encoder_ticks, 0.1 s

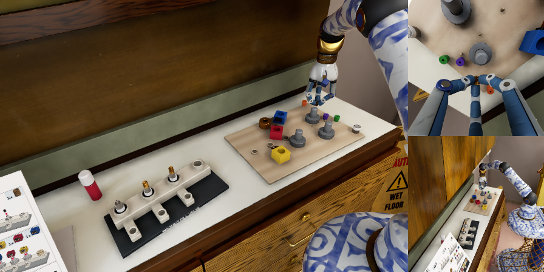R joints 47 52 -15 66 13 64 -53, 395 -486 66, 0 0 -100, 98 -17 0, 8, tips 0 -11 146, 11 7 146, -10 4 146. Torso joints 587. Base. Camera 198 358 562, 53 -58 -62, -78 -61 -9
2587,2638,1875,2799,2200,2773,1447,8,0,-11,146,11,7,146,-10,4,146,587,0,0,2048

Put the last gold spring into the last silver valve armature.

2573,2596,1872,2803,2190,2810,1459,0,0,-4,142,1,1,140,1,0,141,587,0,0,2048
